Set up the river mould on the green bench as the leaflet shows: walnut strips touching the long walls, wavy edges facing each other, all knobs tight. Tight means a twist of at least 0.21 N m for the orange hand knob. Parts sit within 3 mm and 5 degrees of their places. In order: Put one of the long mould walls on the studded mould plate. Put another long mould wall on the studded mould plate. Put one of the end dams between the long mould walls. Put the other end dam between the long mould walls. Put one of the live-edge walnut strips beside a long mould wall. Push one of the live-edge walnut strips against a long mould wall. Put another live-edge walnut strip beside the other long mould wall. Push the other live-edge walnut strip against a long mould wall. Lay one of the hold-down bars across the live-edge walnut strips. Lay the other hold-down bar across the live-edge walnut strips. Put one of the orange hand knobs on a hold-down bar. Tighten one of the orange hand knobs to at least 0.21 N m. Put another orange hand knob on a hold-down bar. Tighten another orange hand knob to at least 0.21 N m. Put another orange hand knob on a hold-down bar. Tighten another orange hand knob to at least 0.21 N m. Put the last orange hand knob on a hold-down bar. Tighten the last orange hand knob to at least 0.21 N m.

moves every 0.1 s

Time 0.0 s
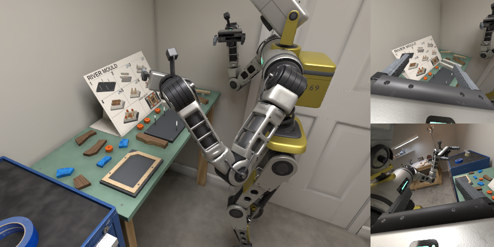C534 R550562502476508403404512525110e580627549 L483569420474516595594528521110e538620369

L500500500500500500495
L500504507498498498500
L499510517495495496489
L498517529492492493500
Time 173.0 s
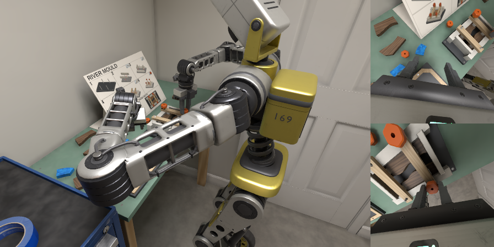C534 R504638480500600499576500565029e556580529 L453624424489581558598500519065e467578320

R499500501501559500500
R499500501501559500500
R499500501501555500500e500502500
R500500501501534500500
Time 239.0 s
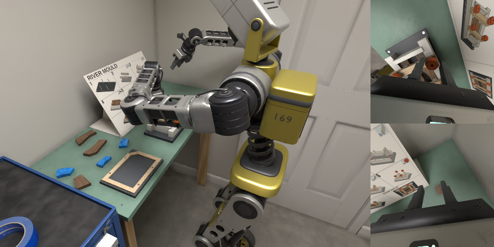C534 R489606546454581537563500578042e586567534 L469637471500600500446500584038e466588399

L500501500500447500462
L500500500500468500500
hold
L500500500
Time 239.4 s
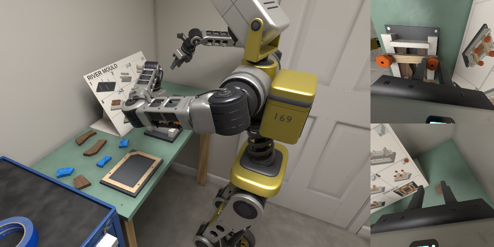C534 R489606546454581537563500578042e586567534 L469637471500600500418500557029e467590399

hold
hold
L500500500499525500500
L500500500499550500500
L500500500500558500500
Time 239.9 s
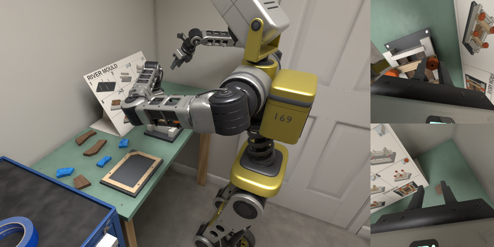C534 R489606546454581537563500578042e586567534 L469637471500600500453500589029e466588400

L500500500500558500500
L500500500500558500500
L500500500500559500500
L500500500500559500500
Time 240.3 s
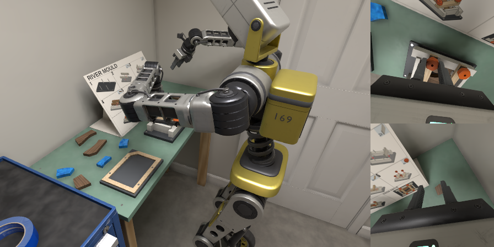C534 R489606546454581537563500578042e586567534 L469637471500600500540500592029e465585399

L500500500500559500500
L500500500500559500500
L500500500500558500500
L500500500500558500500
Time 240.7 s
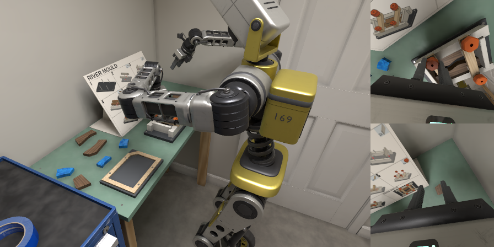C534 R489606546454581537563500578042e586567534 L469637471500600500596500527029e464582399

L500500500500559500500
L500500500500559500500
L500500500500559500500
L500500500500559500500
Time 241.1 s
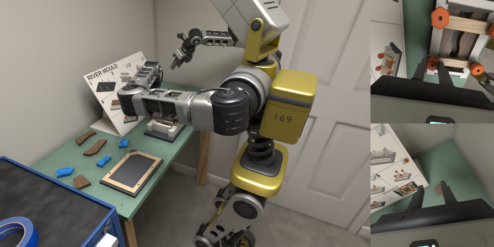C534 R489606546454581537563500578042e586567534 L469637471500600500581500442029e464580399

L500500500500559500500
L500500500500558500500
L500500500500558500500
L500500500500559500500
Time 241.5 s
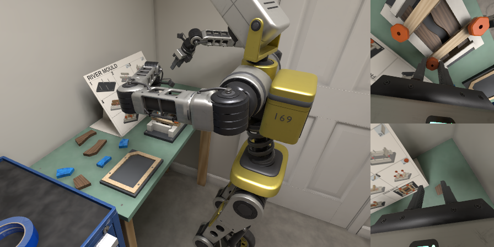C534 R489606546454581537563500578042e586567534 L468637471500600500506500400029e464578399

L500500500500559500500
L500500500500559500500
L500500500500559500500
L500500500500559500500
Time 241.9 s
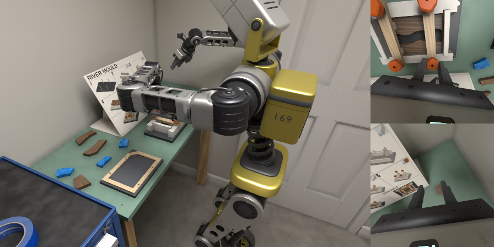C534 R489606546454581537563500578042e586567534 L468637471500600500426500433029e463577399

L500500500500554500500
L500500500500534500500
L500500500500512500510
L500500500500502500509
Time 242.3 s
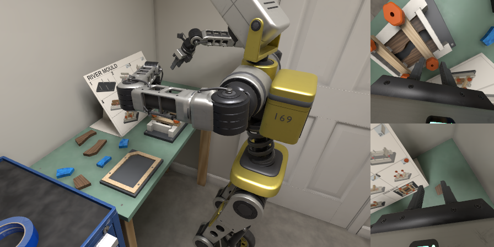C534 R489606546454581537563500578042e586567534 L469637471500600500405500469039e463576400

L500500500500496500500
L500500500500475500500
L500500500500453500500e501507501
L500500500500443500500
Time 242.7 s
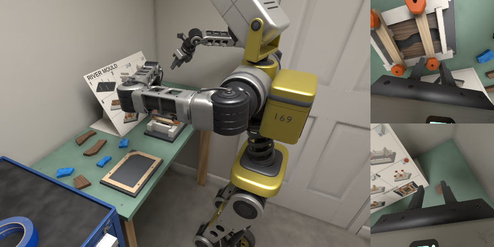C534 R489606546454581537563500578042e586567534 L469637471500600500430500428038e464578400

L500500500500441500500
L500500500500441500500
L500500500500441500500
L500500500500442500500
